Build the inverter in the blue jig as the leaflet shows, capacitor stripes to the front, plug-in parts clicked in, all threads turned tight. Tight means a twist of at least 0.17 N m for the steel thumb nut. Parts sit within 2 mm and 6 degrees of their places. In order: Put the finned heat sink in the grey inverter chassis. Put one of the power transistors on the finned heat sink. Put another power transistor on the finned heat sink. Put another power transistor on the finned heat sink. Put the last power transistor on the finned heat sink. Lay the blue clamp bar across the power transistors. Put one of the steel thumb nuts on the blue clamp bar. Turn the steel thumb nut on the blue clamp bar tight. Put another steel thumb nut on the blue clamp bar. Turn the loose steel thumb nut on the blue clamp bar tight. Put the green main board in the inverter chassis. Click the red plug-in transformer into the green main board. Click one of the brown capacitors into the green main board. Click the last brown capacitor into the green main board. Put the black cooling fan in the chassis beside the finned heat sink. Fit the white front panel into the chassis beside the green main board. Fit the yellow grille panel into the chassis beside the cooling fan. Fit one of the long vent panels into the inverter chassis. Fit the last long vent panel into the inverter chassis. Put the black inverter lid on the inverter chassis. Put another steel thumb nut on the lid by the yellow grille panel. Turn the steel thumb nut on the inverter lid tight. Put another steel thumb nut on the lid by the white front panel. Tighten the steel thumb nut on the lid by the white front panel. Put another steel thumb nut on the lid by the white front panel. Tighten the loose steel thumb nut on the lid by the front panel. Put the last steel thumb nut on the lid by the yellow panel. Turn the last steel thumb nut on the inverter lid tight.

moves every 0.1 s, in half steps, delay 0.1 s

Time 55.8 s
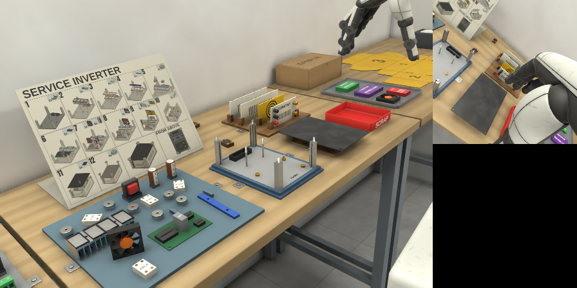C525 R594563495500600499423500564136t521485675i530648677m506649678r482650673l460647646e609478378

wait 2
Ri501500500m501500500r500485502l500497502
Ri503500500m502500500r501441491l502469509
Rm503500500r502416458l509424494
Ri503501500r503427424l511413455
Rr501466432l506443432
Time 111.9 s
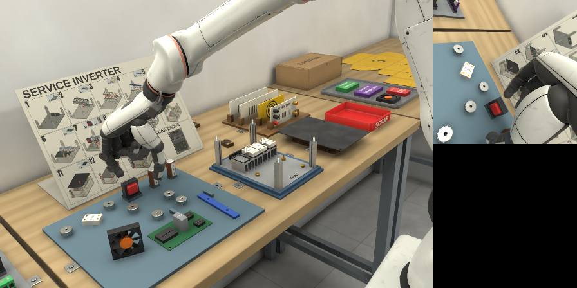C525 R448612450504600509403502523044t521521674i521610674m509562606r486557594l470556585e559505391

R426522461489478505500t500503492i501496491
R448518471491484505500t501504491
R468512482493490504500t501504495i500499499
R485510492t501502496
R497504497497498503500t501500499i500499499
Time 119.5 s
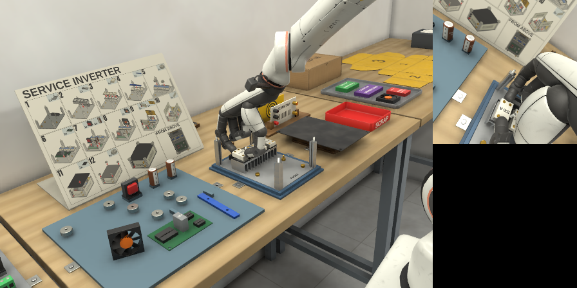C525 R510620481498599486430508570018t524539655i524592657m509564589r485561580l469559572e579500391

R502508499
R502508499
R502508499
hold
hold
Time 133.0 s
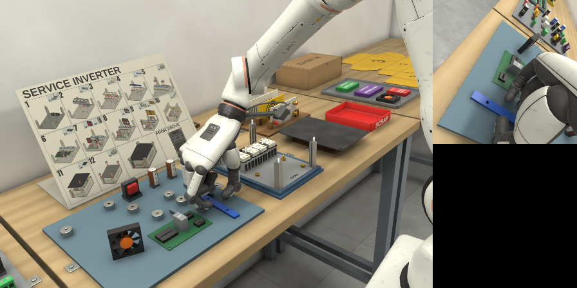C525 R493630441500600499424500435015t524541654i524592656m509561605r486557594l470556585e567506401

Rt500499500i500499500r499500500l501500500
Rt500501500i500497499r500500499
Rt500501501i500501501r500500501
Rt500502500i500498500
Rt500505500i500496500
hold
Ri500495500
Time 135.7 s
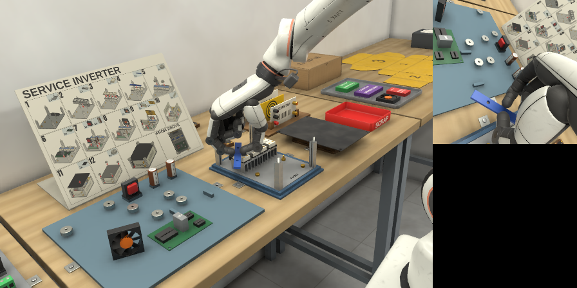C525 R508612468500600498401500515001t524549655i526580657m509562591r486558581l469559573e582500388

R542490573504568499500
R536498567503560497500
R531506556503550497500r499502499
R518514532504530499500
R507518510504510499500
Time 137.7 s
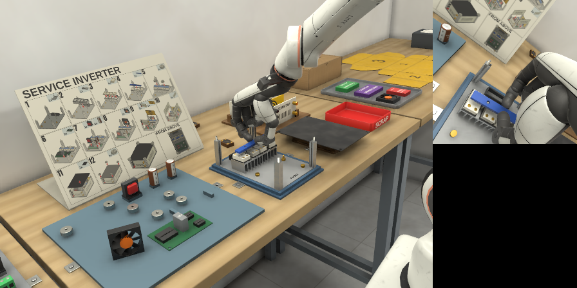C525 R519616490500600500432500574002t524549655i526580657m509564589r485561580l469559572e582499388

R502498499
R502500499
R502506499
R501512498
R499512498
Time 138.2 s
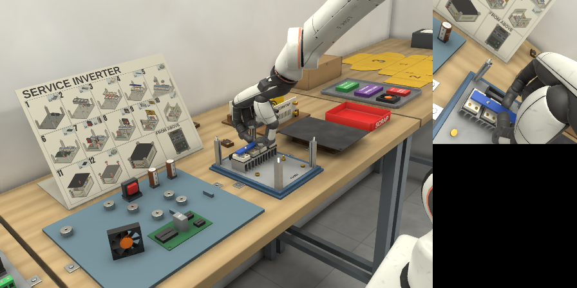C525 R519617490500600500432501573002t524549655i526580657m509564589r485561580l469559572e582500388

R500508500
R502504499
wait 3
Rt500506497i501494497
Rt500500501i500499500
Rt500499500i500501500
Rt500498500i500502500
Rt500497500i499503500
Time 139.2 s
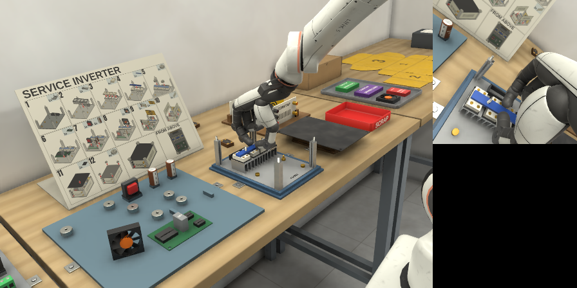C525 R519619490500600500432500574002t524549655i526580657m509564589r485561580l469559572e582500389

Rt500496500i499504500
Rt500492500i499510500m500498506r500498505l501498505
Ri499510499m500499508l500498504
Rt500496499m500499508r500498510l501497508
Rm500500509r500499507l500499505
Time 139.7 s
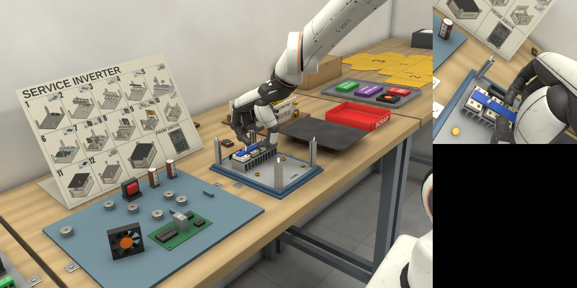C525 R519619489500600500432500574014t524541655i525590657m509562594r485559583l469557575e582500389

Rt500501500m500500508r500500505
Rm500499507r500500503l501500502
R499486498r500500503l501500502
R497462497500498500500i500499500l501500502
R480450487500494500500r500499502l501500503
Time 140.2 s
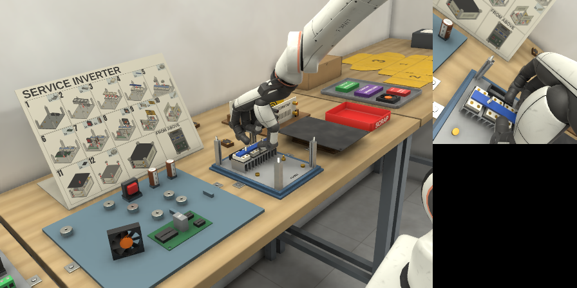C525 R519618489500600500432500574015t524541655i524593656m509561605r486558591l469556582e582500389

R452456472500486500500
R427470456499478498500
R410478447500472500500
R400488441498470501500
R400494441498470501500
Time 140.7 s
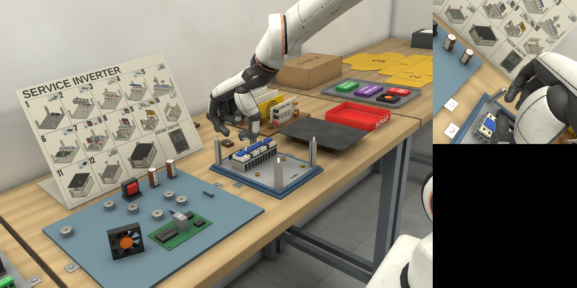C525 R504608481501600500422501562015t524541655i524592656m509561605r486557594l470556584e582499385

R397498440499470502500
R399502439499470502500
R397504440499468502500
R400508441497468503500
R402510441497470505500
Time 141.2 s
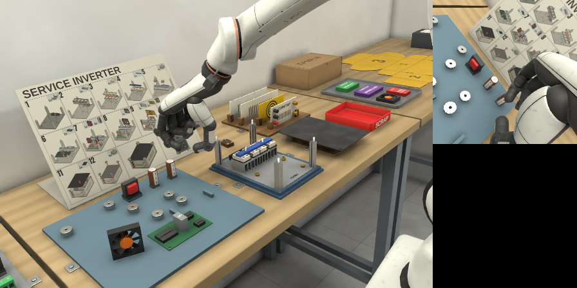C525 R476608465502600500407502537015t524541655i524592656m509561605r486557594l470556584e573501389

R400510441499472504500
R400510441499472502500
R400512443497470503500
R400516441499468504500
R400518441499470504500
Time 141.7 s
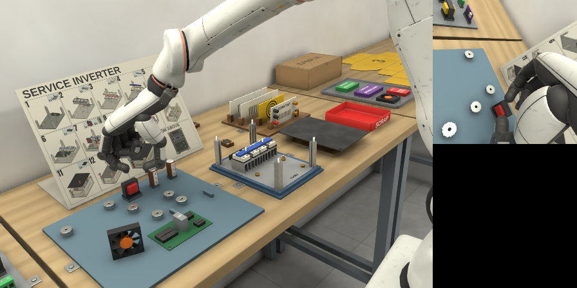C525 R448611449503600500400503509015t524541655i524592656m509561605r486557594l470556584e558507395

R404518442497472505500
R407518446497472505500
R418518453499476502500
R438518464499482502500
R460516476499488504500
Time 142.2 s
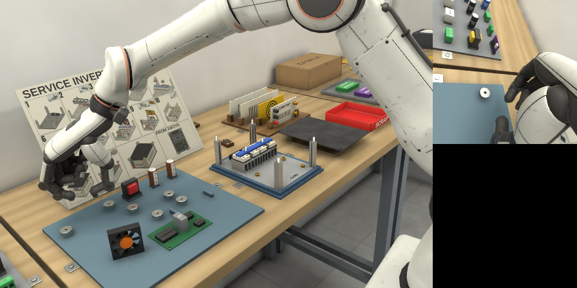C525 R423617434502600500402502482015t524541655i524592656m509561605r486557594l470556584e540518399

R478512488499494504500
R491506496
R498502501499498502500
hold
hold
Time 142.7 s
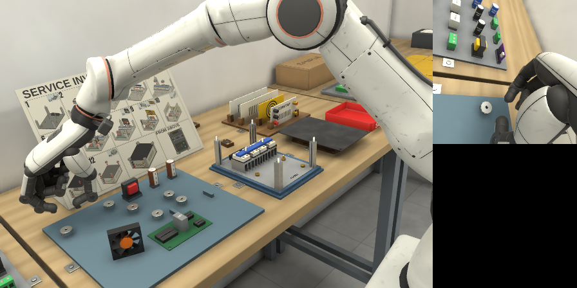C525 R416620430501600500403501475015t524541655i524592656m509561605r486557594l470556584e534523400

hold
hold
hold
R504496501
hold
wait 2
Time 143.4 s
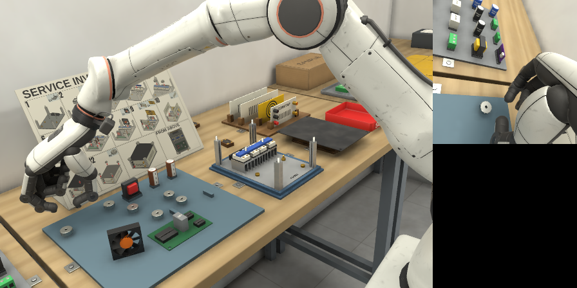C525 R416619430501600499403501475015t524541655i524592656m509561605r486557594l470556584e535522400

R501520483t500497500i500503500
R499540469
R500548471
R501540483
R502528491
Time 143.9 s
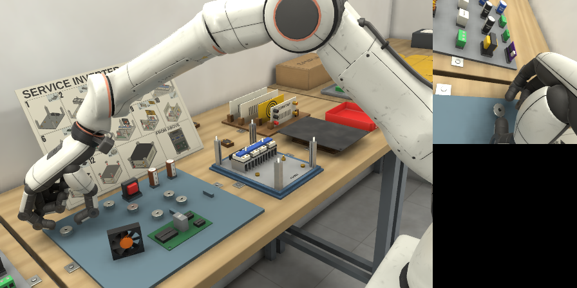C525 R416628425501600500403501475019t524538655i524595656m509561605r486557594l470556584e533523399

R501518498
R502508501
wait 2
Ri499500501
Rt501505500i500498501
Rt500507500i500496501
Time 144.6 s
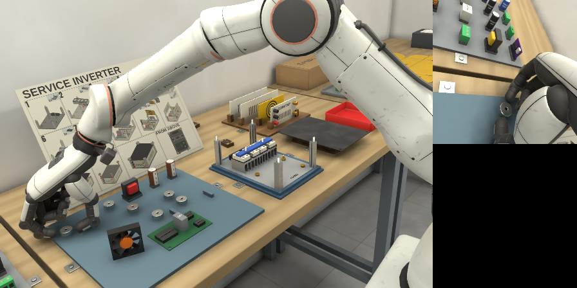C525 R415631425501600499403500475019t524538655i524595656m509561605r486557594l470556584e532524399

Rt500505500i500495501
Ri500495500
Ri500495500
Rt500501500i500495500
Rt500502500i500495500
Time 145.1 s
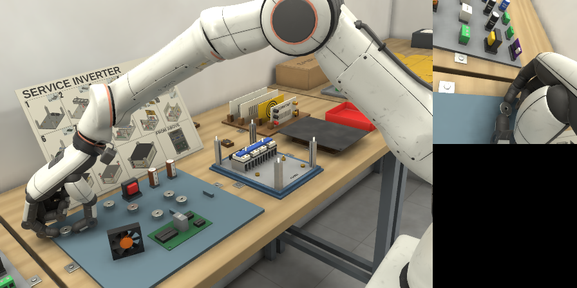C525 R415631425501600499403500475010t524544655i525589656m509561605r486557594l470556584e532524399

Rt500499499i500500501
Rt500502499i500498499m499501499r500500499l500500499
Rt501505498i501496498m500500496r500500496l500500496
R507498502t501507497i501494497m500499495l501500496
R522484512m500500495r500500496l501501496
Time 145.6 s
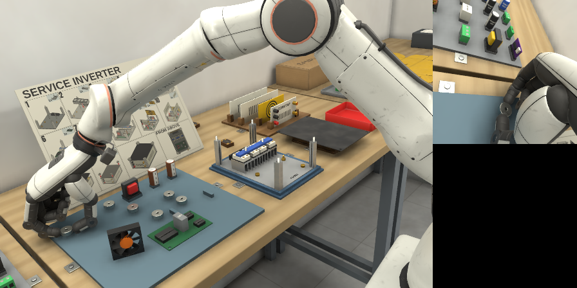C525 R415631425501600499403500475009t524544654i525586656m509562604r486557592l469556583e532524399

R541470526t501507498i501493498m500500495r500500496l501501496
R568464543m500500495r500501496
R589470558500498500500m500500496r500501496l501501497
R599474563i501493497m500500496r500501496l500501497
R602476564499498498500t500507498m500500496r500501496l500501497
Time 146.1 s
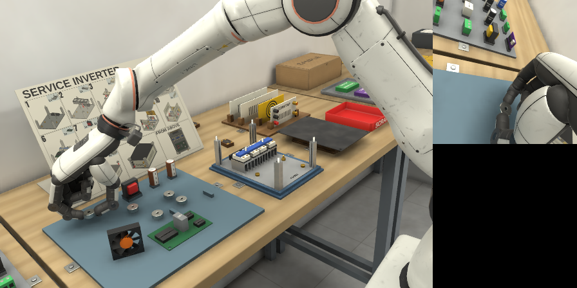C525 R429625434500600500403500475007t525546654i525586656m509561596r486558586l470557577e541517400

R602478564499496498500m500500496r500501496l500501497
R604480566
R604480566499498496500m500502498r500502498l500501498
R602480564499498496500
R602480566499496496500
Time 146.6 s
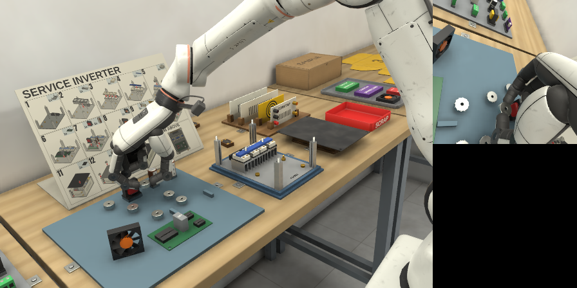C525 R456620451499600500404499473007t525546654i525586656m509562591r486559581l469559573e556510403

R602482566m500501499r499502499
R605484568499498496500
R604484564499498496500
R604484566
R602484566499496498500
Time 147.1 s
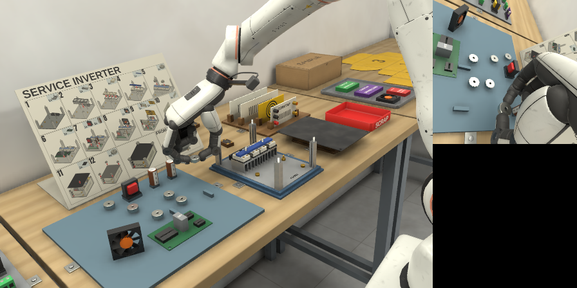C525 R484615469499600499404499471008t525546655i525586656m509564589r486561580l469559572e567508406

R602486566
R602488566499498496500
R601490562499498496500
R594492560
R579500550501498496500
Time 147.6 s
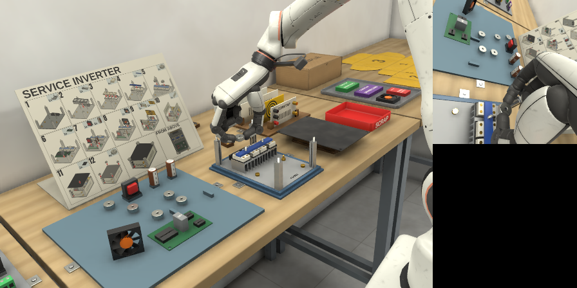C525 R511612487498600499405498468007t524546654i525585656m509564589r486561580l469559572e575509413

R556506536
R530510518
R510514505
hold
R499502498
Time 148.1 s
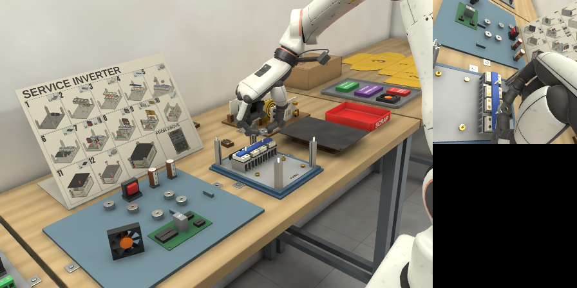C525 R524614495500600499405499468007t524546654i525585656m509564589r486561580l469559572e578512418

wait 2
R501498498
hold
R501498496
R499498496
R499498496
hold
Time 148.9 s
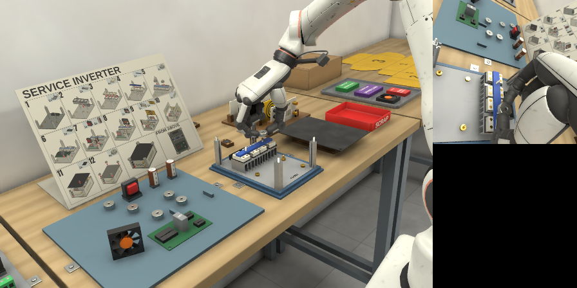C525 R524614495500600499405500468007t524546654i525585656m509564589r486561580l469559572e578512418

hold
hold
R501500498501498502500
R501502498
R502506499500506500500
R502506499500512500500
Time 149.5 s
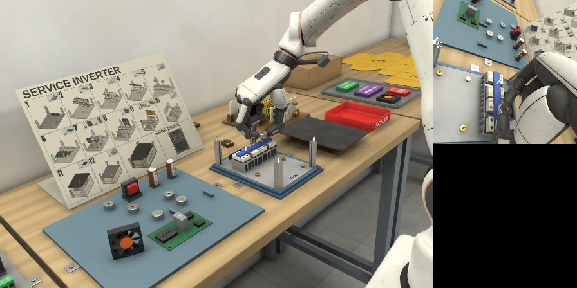C525 R524615495500600499405499467007t524546654i525585656m509564589r486561580l469559572e578512418

R501506498500520500500
R501504498500526500500
R501504498501530502500
R504504499502534501500
R503502497502536499500
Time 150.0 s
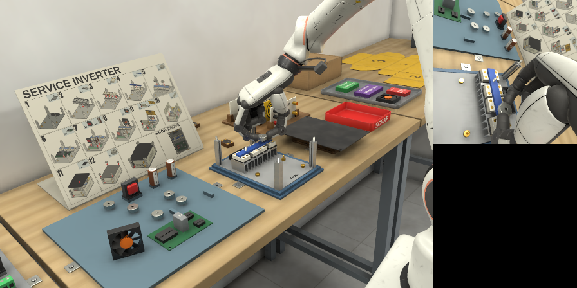C525 R524617495499600498401499490007t524546655i525585656m509564589r486561580l469559572e579509415

R501500498502534499500
R501500498502522501500
hold
R501498498500500500500
hold
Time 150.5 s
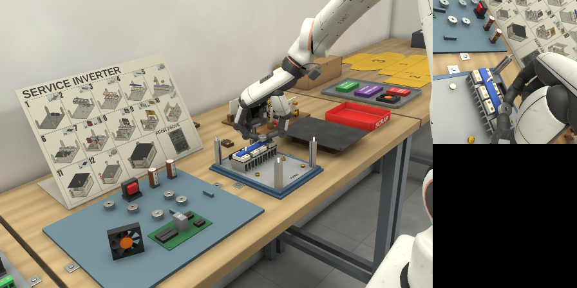C525 R524617495499600499401499510007t524546655i525585656m509564589r486561580l469559572e581506408

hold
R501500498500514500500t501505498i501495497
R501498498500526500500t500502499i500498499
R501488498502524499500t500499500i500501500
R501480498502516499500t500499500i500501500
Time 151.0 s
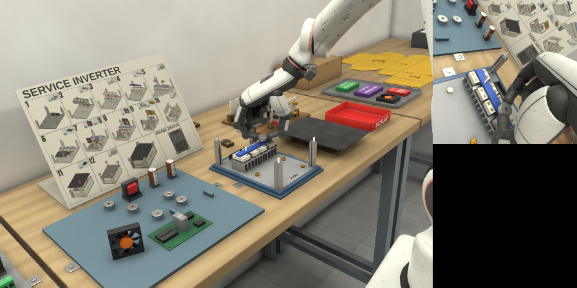C525 R524617495499600499402500522008t523546655i525586656m509564589r486561580l469559572e581505406

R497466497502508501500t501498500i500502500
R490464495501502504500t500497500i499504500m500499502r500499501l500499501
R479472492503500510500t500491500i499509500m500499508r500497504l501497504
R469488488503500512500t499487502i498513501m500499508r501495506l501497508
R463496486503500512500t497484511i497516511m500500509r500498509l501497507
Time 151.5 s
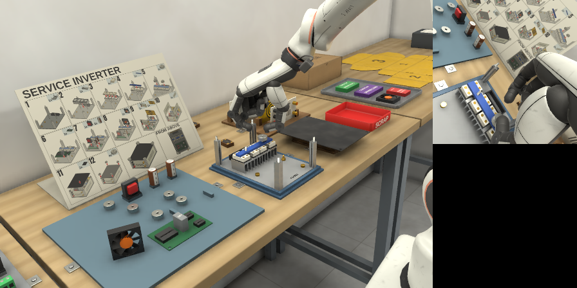C525 R521610494495600501404495527017t523539655i524593656m509563594r486559582l469557575e582503400

R457498487502500508500t497486518i497518521m500500508r500500506l501499503
R455498496501500504500t502488518i499511518m500499507r500499504l501500502
R457498508t502494511r500500503l501500502
R468498528t500498504i500500502r500500503l500501504
R486498539t499500501m500500501r500500503l500500503
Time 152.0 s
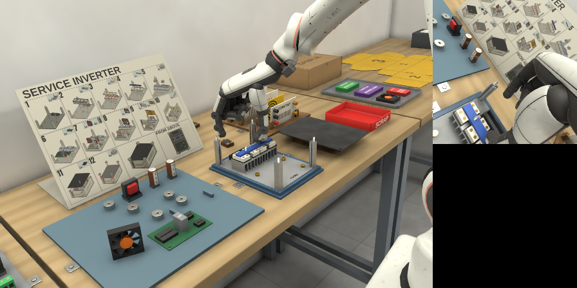C525 R509610494491600502404491527046t523520676i522612677m509562605r486557591l470555581e579503401

R510500541t497501500r500500502l500500503
R530498533t499499500
R543498513
R545498491t499494501
R537498469t500492501
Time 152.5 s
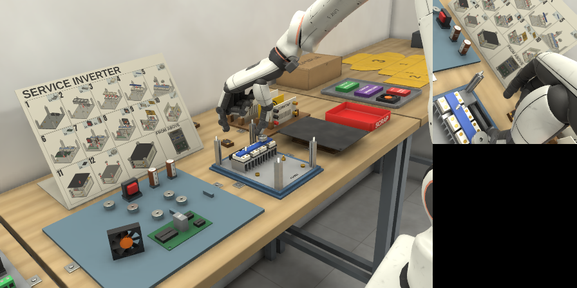C525 R514610502490599502404490527040t519526676i521613678m509562605r486557594l469555585e579506407

R518502453t502491501
R494502452t505493501
R474502460t507497501
R459500481t506502500
R453500503t504504500
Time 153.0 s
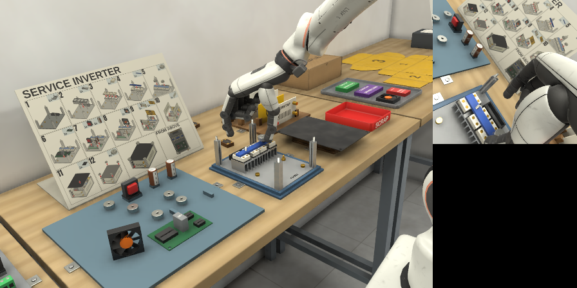C525 R514610493490599502404490527052t522514677i521613678m509562605r486557594l469556585e581503400

R467500524t500504500
R486498539t498503500
R510498541t496503500
R531498535t493502499
R544498516t495499499
